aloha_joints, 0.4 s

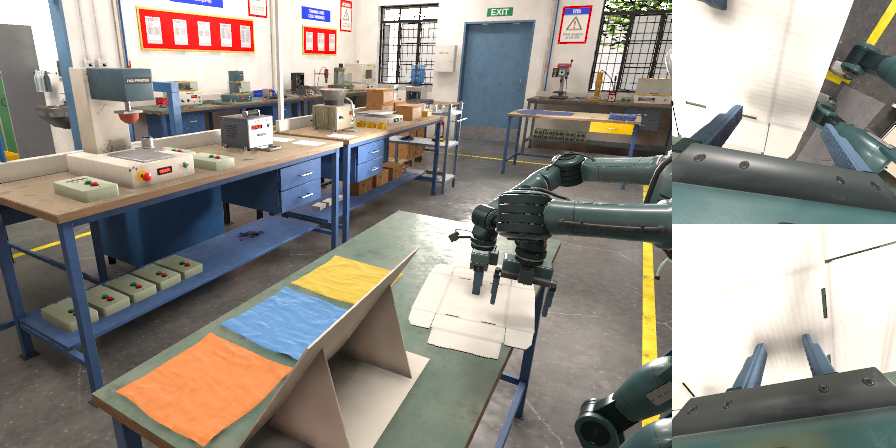R joints 83 19 -108 77 -92 68 -130, 504 -80 15, 0 0 -100, 17 -99 0, 50. L joints 90 21 -112 111 79 -71 12, 370 45 54, 5 1 -100, -98 -17 -6, 110. Torso joints 402. Base. Camera 214 1141 621, 50 -80 -33, -84 -54 1
[1.570, 0.364, -1.953, 1.933, 1.372, -1.231, 0.214, 1.00, 1.448, 0.327, -1.893, 1.342, -1.607, 1.193, -2.270, 0.45, 0.402, 0.000, 0.000, 0.000]

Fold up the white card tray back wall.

[1.556, 0.325, -2.020, 2.004, 1.146, -1.248, 0.404, 1.00, 1.441, 0.324, -1.895, 1.335, -1.609, 1.187, -2.273, 0.45, 0.402, 0.000, 0.000, 0.000]
